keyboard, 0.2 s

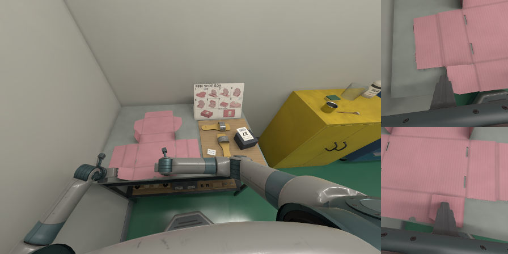R -146 809 328, -13 93 34, 99 10 10, 0. L -463 800 289, -5 94 34, 99 1 11, 0. Base. Head -8 50. Camera 835, 0 77 64, 100 0 0

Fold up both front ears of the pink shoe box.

L> d12 r17 w1
